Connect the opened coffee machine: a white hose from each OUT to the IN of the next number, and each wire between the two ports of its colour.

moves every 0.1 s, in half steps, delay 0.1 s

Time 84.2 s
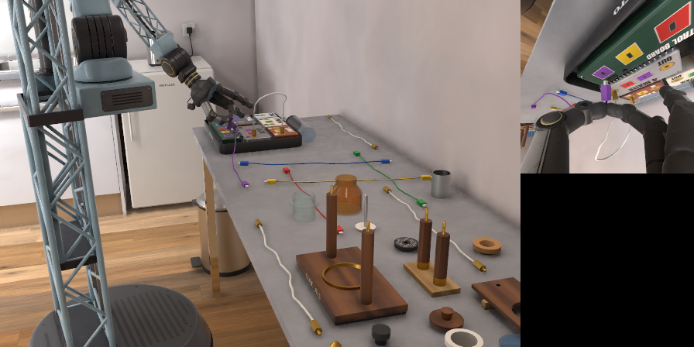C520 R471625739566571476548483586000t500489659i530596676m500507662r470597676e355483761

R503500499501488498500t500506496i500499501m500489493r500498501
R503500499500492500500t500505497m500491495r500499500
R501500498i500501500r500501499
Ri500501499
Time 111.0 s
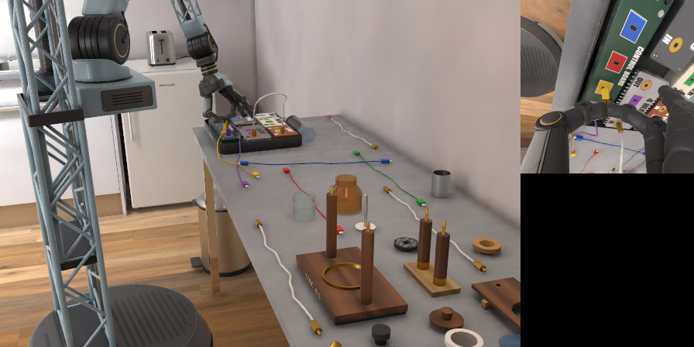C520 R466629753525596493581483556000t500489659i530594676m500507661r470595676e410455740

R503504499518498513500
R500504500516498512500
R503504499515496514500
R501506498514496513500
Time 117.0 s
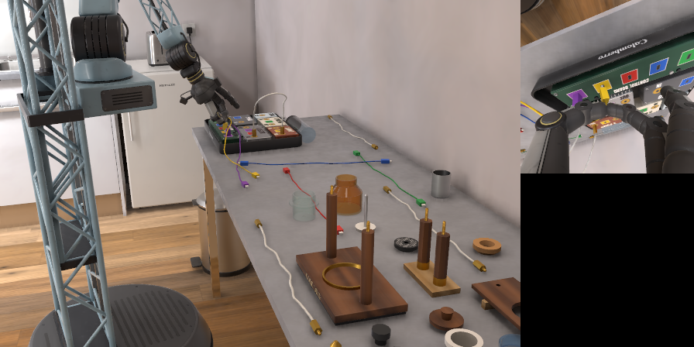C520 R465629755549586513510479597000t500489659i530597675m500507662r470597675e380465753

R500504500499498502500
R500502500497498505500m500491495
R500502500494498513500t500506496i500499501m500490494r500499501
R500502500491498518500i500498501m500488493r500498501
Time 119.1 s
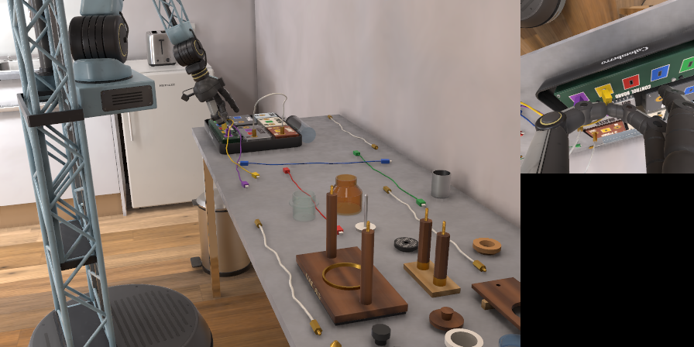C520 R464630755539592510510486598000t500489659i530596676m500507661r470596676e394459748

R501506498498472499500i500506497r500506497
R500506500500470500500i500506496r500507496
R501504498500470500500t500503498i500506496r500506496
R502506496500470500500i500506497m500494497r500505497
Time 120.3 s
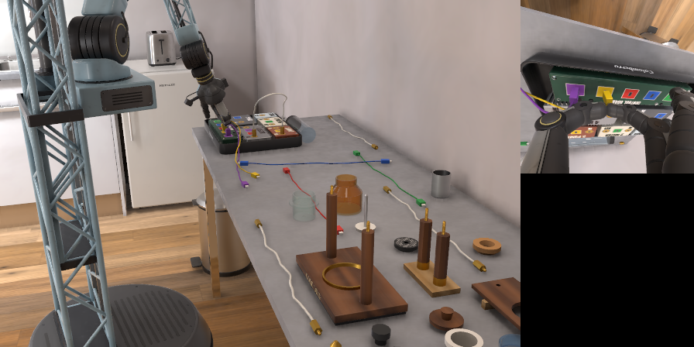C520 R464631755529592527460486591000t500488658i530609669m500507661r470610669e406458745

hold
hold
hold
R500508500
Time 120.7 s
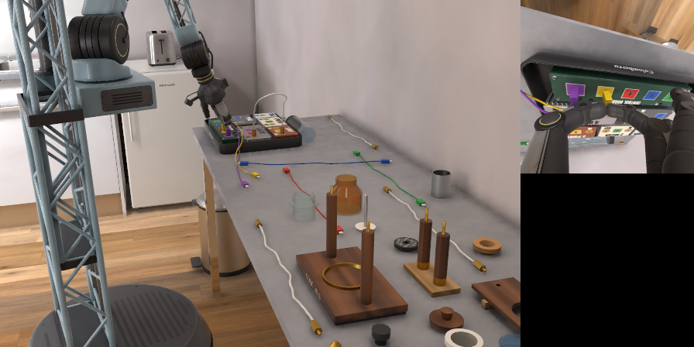C520 R464631755529592527460486591000t500488659i530610668m500507661r470610668e406458745

R503512499
R505514498
R507516499
R507518499
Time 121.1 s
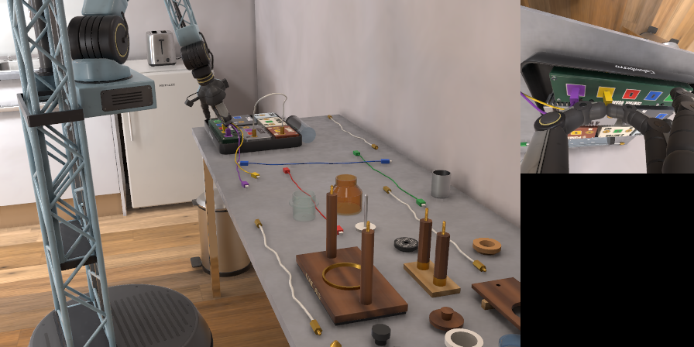C520 R464631754529592527460486591000t500487659i530610668m500507660r470610668e407459746

R504520500
R504522502
R501522503
R499522502
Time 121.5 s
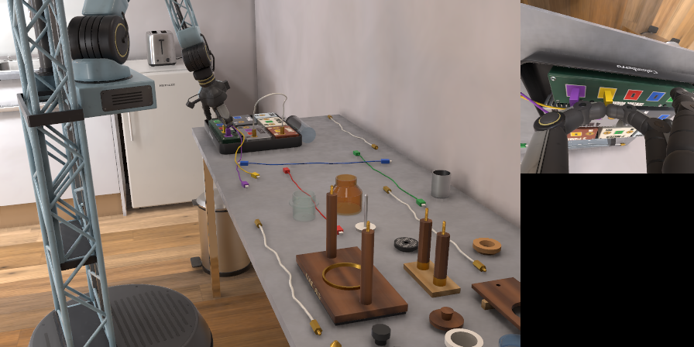C520 R465633754529592527460486591000t500487659i530610668m500507659r470610668e408460747

R499526502
R499528502
R499532502
R498532504
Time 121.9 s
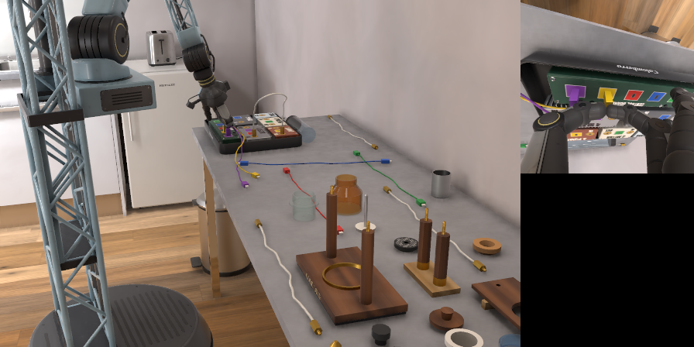C520 R465633754529592527461486591000t500487657i530610668m500507657r470610668e408461747

R501500503
R499500502
hold
hold
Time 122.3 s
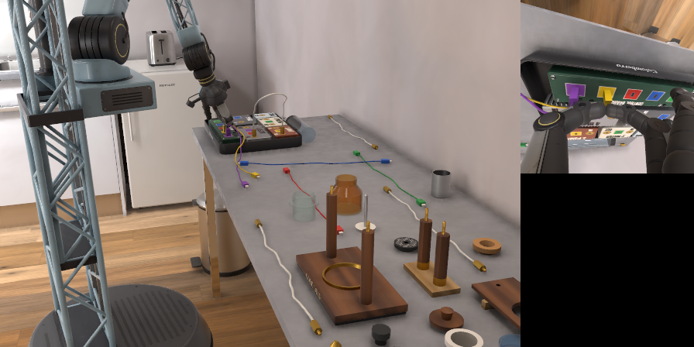C520 R465633755529592526460486591000t500486659i530610668m500506659r470610668e408459746

hold
hold
R499506502
R499502502
hold
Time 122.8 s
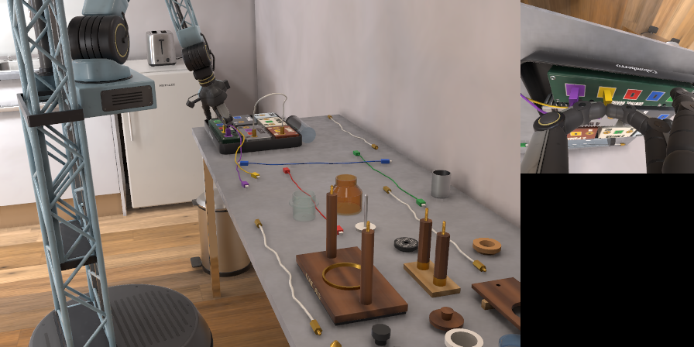C520 R465632755529592527460486591000t500486659i530610668m500506659r470610668e408460746

hold
hold
R500500500
hold
hold
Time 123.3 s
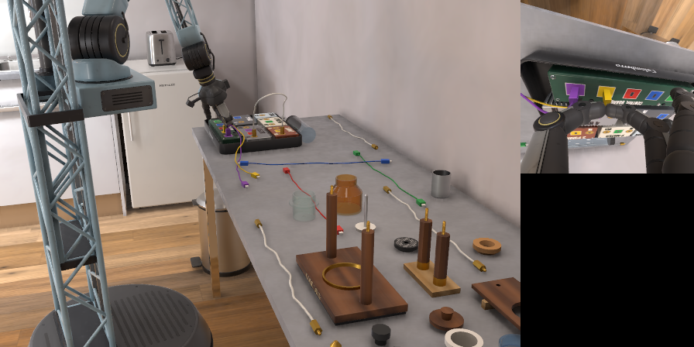C520 R465632755529592527460486591000t500486660i530610668m500506660r470610668e407459746

hold
R500500500
hold
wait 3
R500500500
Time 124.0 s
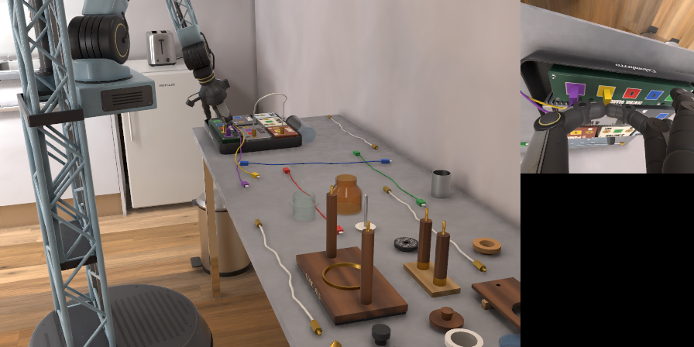C520 R465632755529592527460486591000t500486660i530610668m500506660r470610668e407459745

hold
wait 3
Rt500503498i500503498m500498499r500502499
Rt500497498i500509494m500506500r500508495
Rt500492498i500512491m500513500r500512491
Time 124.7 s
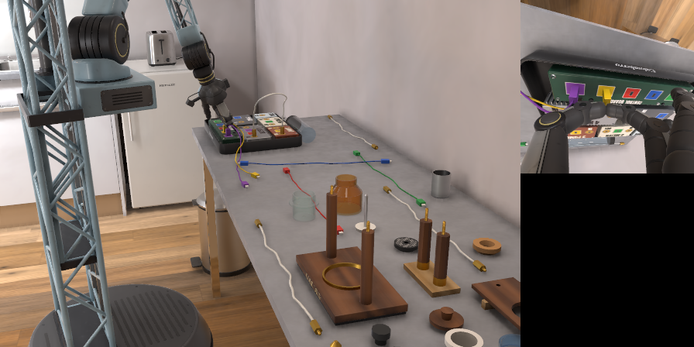C520 R465632755529592527460486591000t500487659i530611667m500506660r470612667e407459745

Rt500490500i500512491m500514500r500511491
Rt500493500
Rt500496500
Rt500497499r500504496
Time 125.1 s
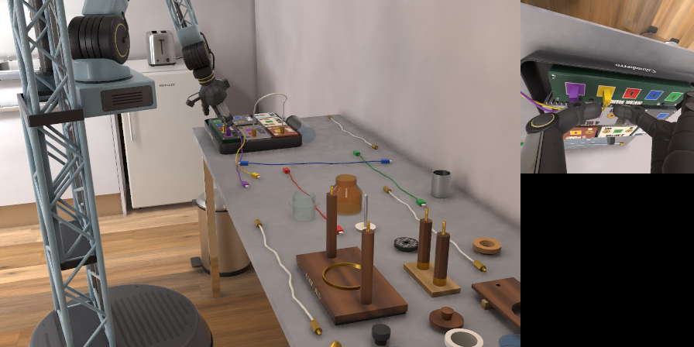C520 R465632755529592527460486591017t500479658i530624657m500520660r470622660e407459745

hold
Rt500498500
Rt500498501r500503497
R489496495
R473492487
R460474481r500503497
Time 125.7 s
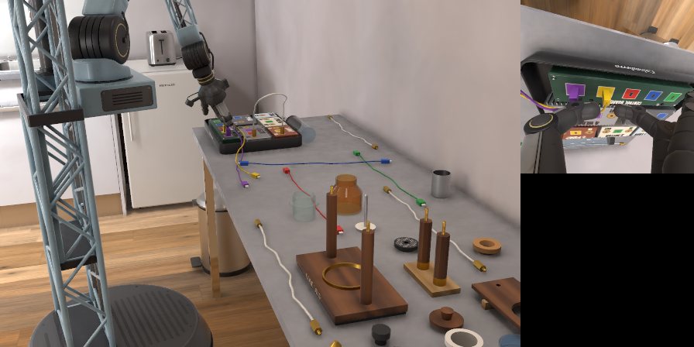C520 R464631754529592527460486591020t500477657i530625657m500520660r470621660e407459745

R458452482497498501500t500499501
R470432488496500505500t500500501e478426421
R486424493495500506500t500501500r500503497
R496424498495500506500
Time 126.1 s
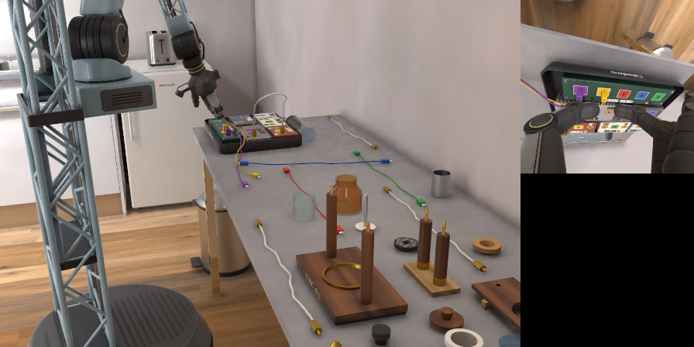C520 R456621751527593525460487591021t500476658i530625657m500520660r470620661e400449736

R500432500493500505500r500503497
R500446500r500503497
R498460499496498505500r500506495
R498464499
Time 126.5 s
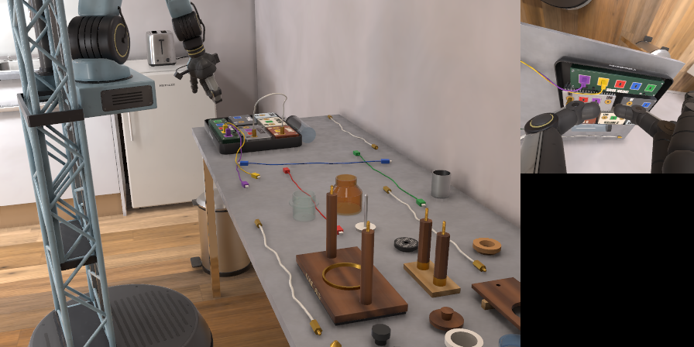C520 R456608751524594522460489591020t500477658i530625657m500521660r470618663e403435716

R501462498496500503500r500507493
R498462499496500503500r500503497
R499464502496500503500r500502498
R500460500498500504500
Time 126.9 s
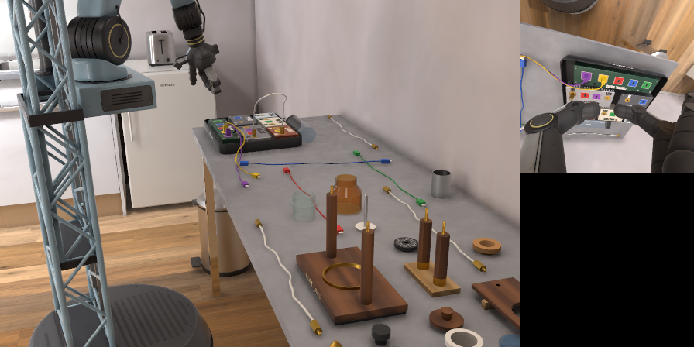C520 R456600751523595520459491591020t500477658i530625657m500521660r470622660e408430702

R498456499497500505500r500505496e512482433
R496452498496500505500e500482440
R496452500496500505500r500502498e490484451
R497454501496500505500e485486457
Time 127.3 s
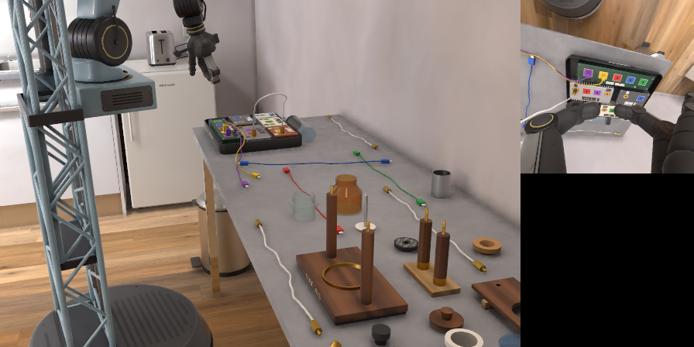C520 R455591751521596518460492591020t500477658i530625657m500521660r470625657e410426689

R498458499
R498470499498500504500
hold
hold
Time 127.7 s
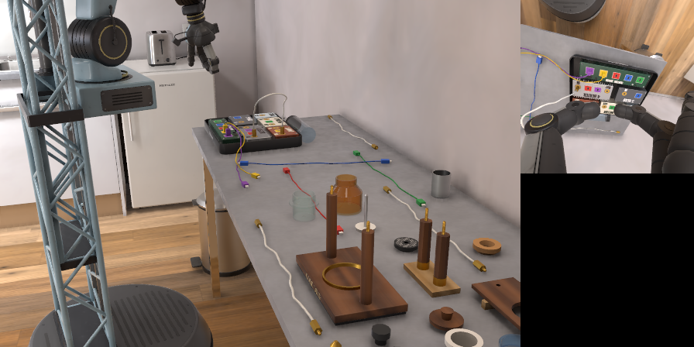C520 R455583750518597516460492591020t500477658i530625657m500521660r470625656e407423681

hold
hold
R511500485498508504500
R523502471497516507500
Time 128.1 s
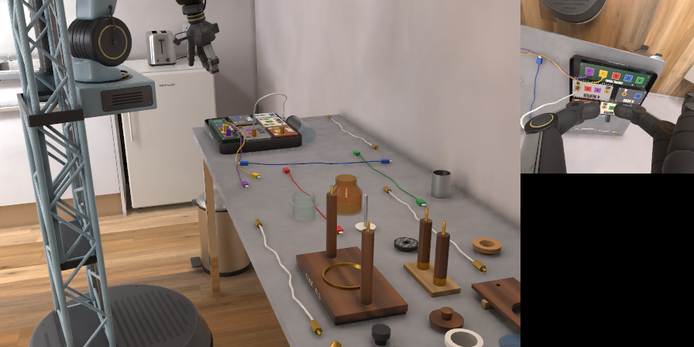C520 R455584750518597516460493591020t500477658i530625657m500521660r470625656e407423681

R538504449497528512500
R549506430498538514500
R562508412498548519500
R572510401498556523500
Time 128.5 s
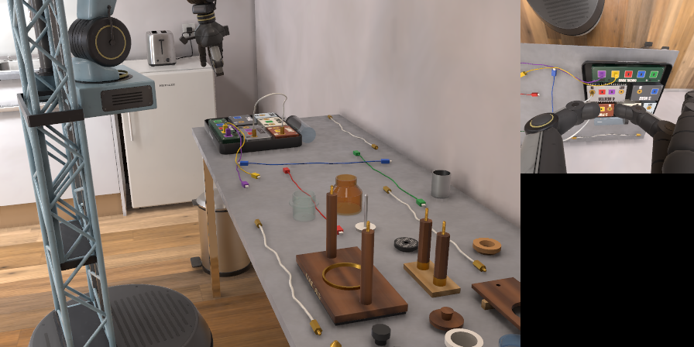C520 R463585739512599511482492598020t500477658i530625657m500521660r470625656e410423679

R576510397500560524500
R577510395502560523500
R573510393505558522500e551510482
R572512395508556521500e553512481
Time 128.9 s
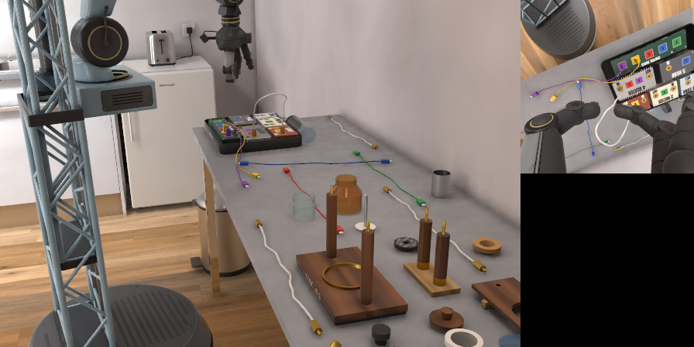C520 R478587717499600509525491596020t500477658i530625657m500521660r470625656e419425674

R572520399510556520500
R570530400511556519500
R567542401512556517500
R563556406515556516500
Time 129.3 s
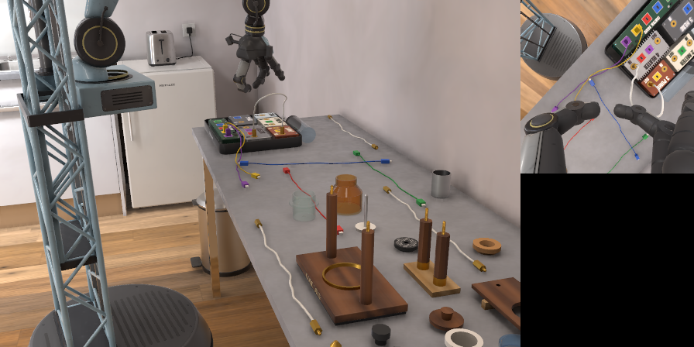C520 R492591697490598519563491577020t500477658i530625657m500521660r470625656e433428669

R559570413515554514500
R556584420517552510500
R552594429516550508500
R547600438517546506500
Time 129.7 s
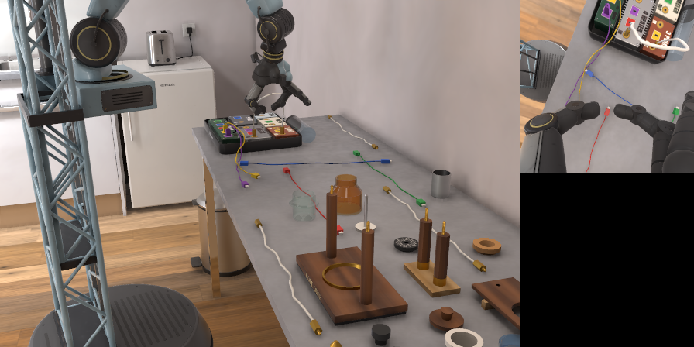C520 R504607680491593535588492547020t500477658i530625657m500521660r470625656e453438659

R546602446516542503500
R540600453515538501500
R535592459513534500500e566582408
R525570470509526500500e544564426
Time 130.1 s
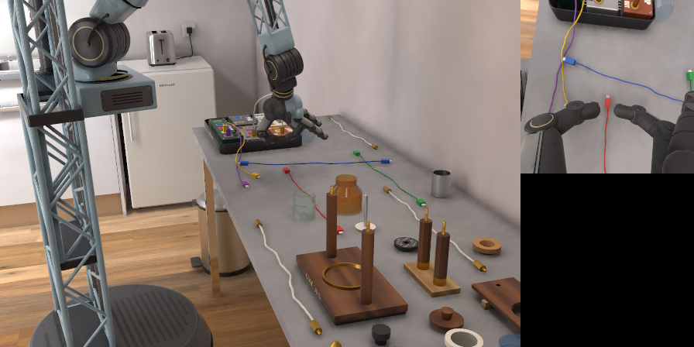C520 R513627669499589546598491518020t500477658i530625657m500521660r470625656e473455640

R518546482507518499500e526544446
R510526489504510497500e512526461
R505516494501506498500
hold
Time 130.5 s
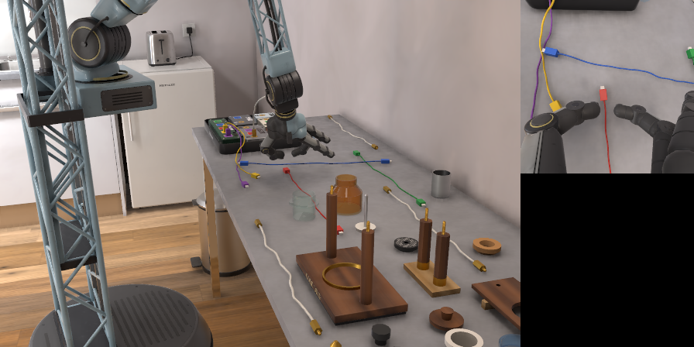C520 R517636665505586550599491506020t500477658i530625657m500521660r470625656e480465628

hold
R500498500
hold
hold
R501506503500492500500
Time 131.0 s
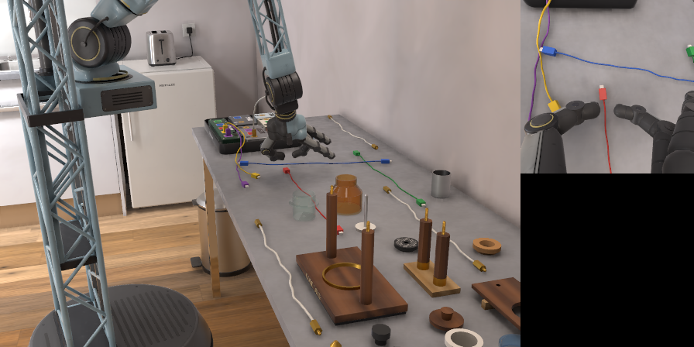C520 R517637665505586550599491506020t500477658i530625657m500521660r470625656e481466627

R501510503500482500500
R500518504502472501500
R500522504502464501500
R500524504500462500500
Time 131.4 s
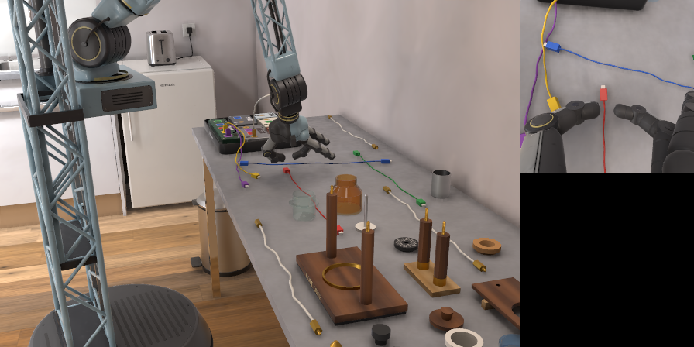C520 R517639666500586551598490517020t500477658i530625657m500521660r470625656e483468629

R502522505500468500500
R501524503500480500500
R499526502500490500500
R500518500500496500500
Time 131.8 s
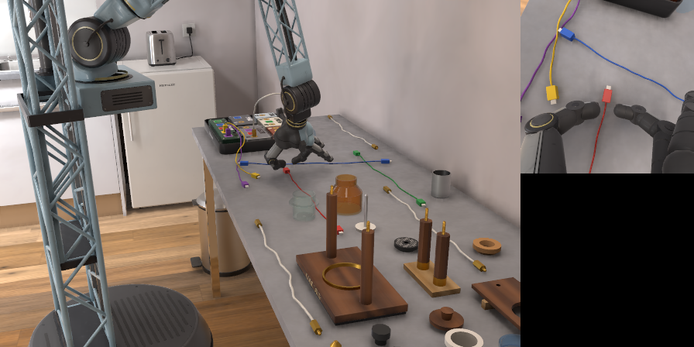C520 R517644666488586550592490538020t500477658i530625657m500521660r470625656e489474633

hold
R500500500
hold
hold
R500502500
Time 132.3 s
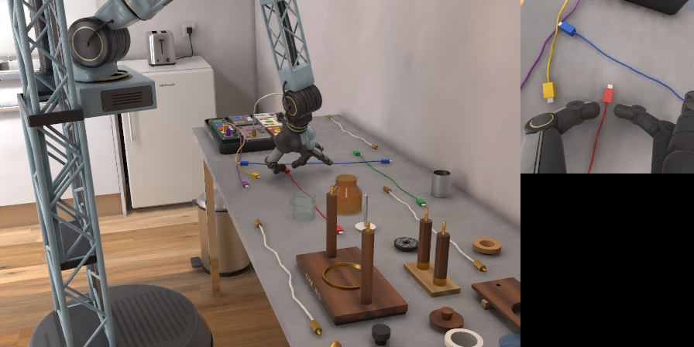C520 R517646666487586550591490540020t500477658i530625657m500521660r470625656e490476633

R500506500
R500510500498500499500
R500510500
R499508502
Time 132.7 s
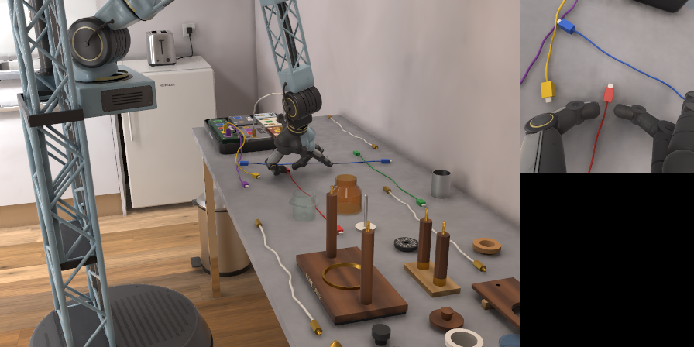C520 R517647666488586549591490540020t500477658i530625657m500521660r470625656e491477633

R500508500
R500508500
R498508499
R499506502
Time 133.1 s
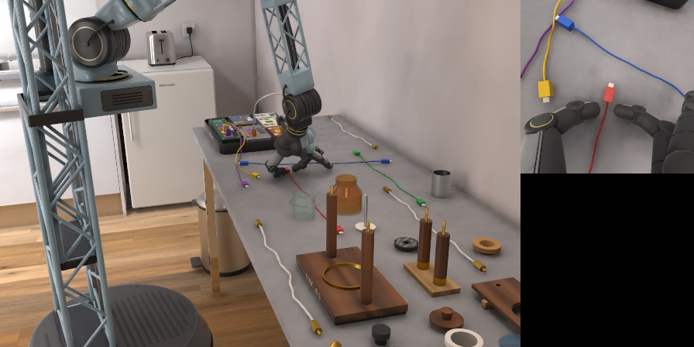C520 R517649666488586549591490540020t500477658i530625657m500521660r470625656e491479633

R500506500
R500508500
R500500500
hold
